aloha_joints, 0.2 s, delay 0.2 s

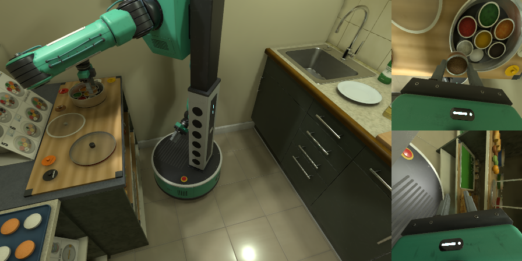R joints -4 6 -93 41 -139 -27 67, 52 96 519, 22 81 -55, 29 48 83, 34. L joints 63 62 -91 122 66 -76 96, 433 288 946, 0 1 -100, 55 -84 -1, 52. Torso joints 785. Base. Camera -506 918 1613, 30 -64 -71, -90 -44 2
[1.103, 1.086, -1.589, 2.130, 1.143, -1.334, 1.681, 0.47, -0.073, 0.096, -1.622, 0.707, -2.431, -0.477, 1.178, 0.31, 0.785, 0.000, 0.000, 0.000]

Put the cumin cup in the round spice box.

[1.098, 0.892, -1.548, 2.024, 1.133, -1.392, 1.872, 0.35, -0.074, 0.095, -1.621, 0.705, -2.431, -0.477, 1.175, 0.31, 0.785, 0.000, 0.000, 0.000]
